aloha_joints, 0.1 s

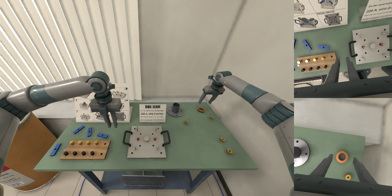R joints 80 45 -74 58 -103 81 -169, 793 -486 248, 23 1 -97, 0 -100 -1, 75. L joints 88 43 -78 124 94 -100 81, 494 187 324, 0 0 -100, 0 -100 0, 23. Torso joints 715. Base. Head 0 35. Camera 144 -1 756, 81 0 -58, 0 -100 0
[1.532, 0.757, -1.354, 2.164, 1.649, -1.738, 1.410, 0.18, 1.401, 0.788, -1.287, 1.009, -1.801, 1.407, -2.947, 0.59, 0.715, 0.000, 0.000, 0.000, 0.000, 0.619]

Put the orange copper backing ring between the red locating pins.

[1.520, 0.934, -1.342, 2.183, 1.651, -1.743, 1.254, 0.18, 1.339, 0.782, -1.293, 0.998, -1.813, 1.334, -2.949, 0.59, 0.716, 0.000, 0.000, 0.000, 0.001, 0.619]
